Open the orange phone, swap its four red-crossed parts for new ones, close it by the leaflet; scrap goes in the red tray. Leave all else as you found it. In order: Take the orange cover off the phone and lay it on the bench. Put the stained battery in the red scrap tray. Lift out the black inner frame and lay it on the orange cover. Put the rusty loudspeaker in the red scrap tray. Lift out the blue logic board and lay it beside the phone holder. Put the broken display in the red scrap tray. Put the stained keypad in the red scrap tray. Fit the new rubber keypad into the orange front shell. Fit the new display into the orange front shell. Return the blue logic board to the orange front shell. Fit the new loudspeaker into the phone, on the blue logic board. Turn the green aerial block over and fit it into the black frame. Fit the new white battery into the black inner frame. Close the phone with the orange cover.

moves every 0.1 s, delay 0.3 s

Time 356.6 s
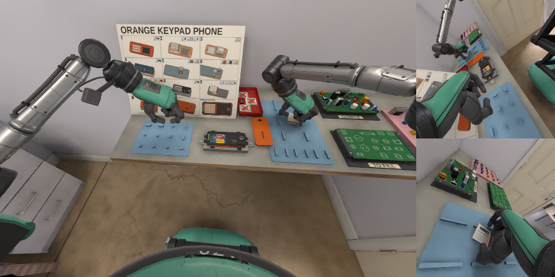C554 R582605350514599502590488459027t516518606i516577607m506543575r490540566l478539560e588532288 L467584325501600501400501500005t518467607i518438608m506457574r490460566l479461559e391563270 E505546

L500500500
hold
hold
R500501499500499500500
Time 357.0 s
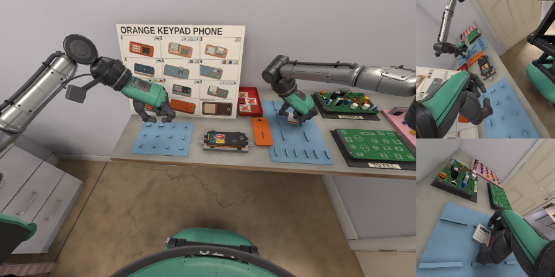C554 R582605350514599502590488459027t516518606i516577607m506543575r490540566l478539560e588532288 L464583325500600500400500500005t518467607i518438608m506457574r490460566l479461559e390562268 E505546

R500503500
R501504500
R501504500
R501504500
R500504500
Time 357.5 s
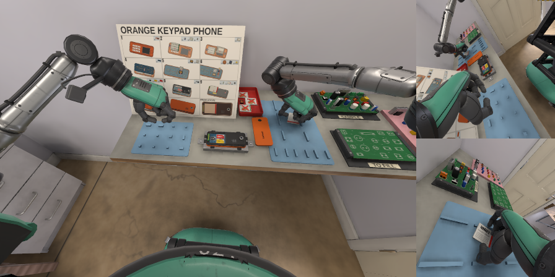C554 R582606350513599502591488460027t516518606i516577607m506543575r490540566l478539560e588533288 L464583325500600500400500500005t518467607i518438608m506457574r490460566l479461559e390562268 E505546

R500499500
R500499499t501500500
hold
hold
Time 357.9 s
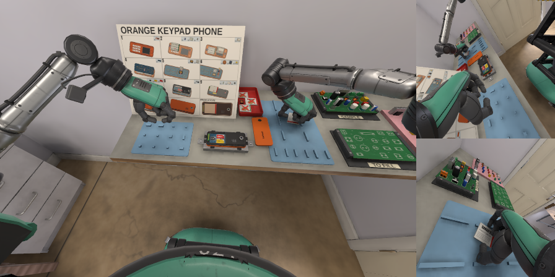C553 R583607350513599502591489460027t516518606i516577607m506543575r490540566l478539560e588533288 L465583325500600500400500500005t518467607i518438608m506457574r490460566l479461559e390562269 E505546

hold
R500500500
hold
R500501500
R500503500
R500504500
R500499500
Rt500499500
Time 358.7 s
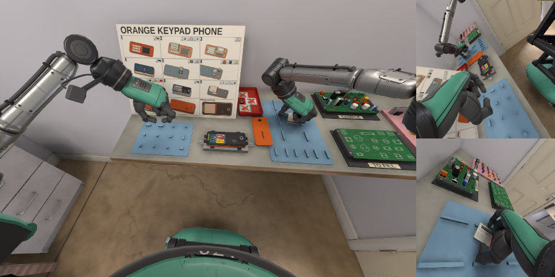C554 R583607350513599502591489460027t516518606i516577607m506543575r490540566l478539560e588533288 L465583325500600500400500500005t518467607i518438608m506457574r490460566l479461559e390562269 E505546

hold
R499500500
hold
hold
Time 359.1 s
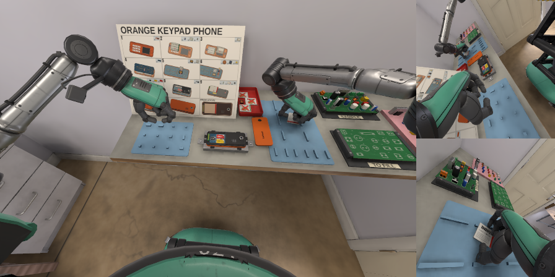C554 R583607350513599502591489460028t516517606i516577607m506543575r490540566l478539560e588533288 L464583325500600500400500500005t518467607i518438608m506457574r490460566l479461559e390562268 E505546

hold
Rt500503500i500497500
Rt500505500i500495500
R500499500
Ri500495500
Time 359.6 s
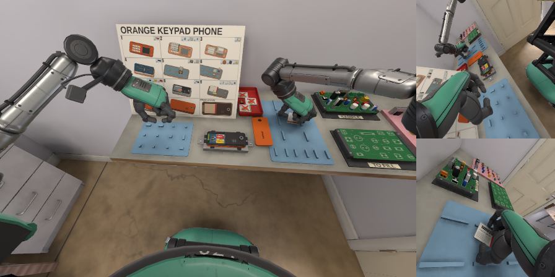C554 R582607350513599502591489460027t516518606i516576607m506543575r490540566l478539560e588533288 L464583325500600500400500500005t518467607i518438608m506457574r490460566l479461559e390562268 E505546

Rt500499500i500499500
Rt500501499i500497499m500500498r500500498l501500499
Rt500505498i501495498m500500497r500500497l501500497
Ri501495498m500500497
